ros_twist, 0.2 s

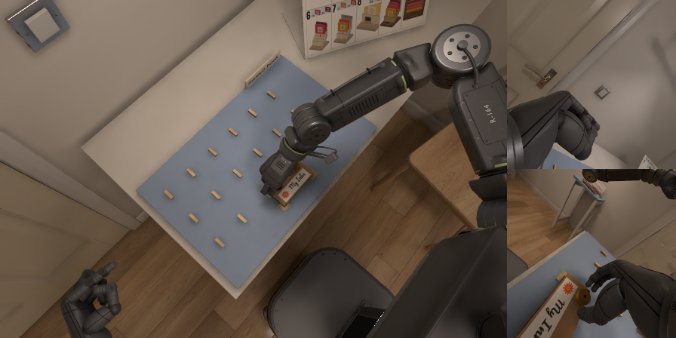R 446 -59 55, 0 -1 -100, 1 100 -1, 32, tips 12 17 104, 20 62 105, 5 62 106, -8 34 55, -18 33 48. L 505 289 340, 25 -97 1, -97 -25 1, 0, tips 18 -37 67, 15 -40 105, 5 -37 63, -8 -34 56, -19 -32 50. Camera 342 179 868, 20 -26 -94, -74 -67 3

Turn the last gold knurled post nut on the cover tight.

right_twist: {linear: {x: -0.004, y: -0.004, z: -0.006}, angular: {x: 0.00, y: 0.00, z: 1.89}}
right_gripper: {position: 0.032}
right_thumb: {thumb_x: 0.000, thumb_y: 0.000, thumb_z: 0.000}
right_index: {index_x: 0.000, index_y: 0.000, index_z: 0.000}
right_middle: {middle_x: 0.000, middle_y: 0.000, middle_z: 0.000}
right_ring: {ring_x: 0.000, ring_y: 0.000, ring_z: 0.000}
right_little: {little_x: -0.002, little_y: 0.000, little_z: 0.005}
left_twist: {linear: {x: 0.000, y: 0.000, z: 0.000}, angular: {x: 0.00, y: 0.00, z: 0.00}}
left_gripper: {position: 0.000}
left_thumb: {thumb_x: 0.000, thumb_y: 0.000, thumb_z: 0.000}
left_index: {index_x: 0.000, index_y: 0.000, index_z: 0.000}
left_middle: {middle_x: 0.000, middle_y: 0.000, middle_z: 0.000}
left_ring: {ring_x: 0.000, ring_y: 0.000, ring_z: 0.000}
left_little: {little_x: 0.000, little_y: 0.000, little_z: 0.000}
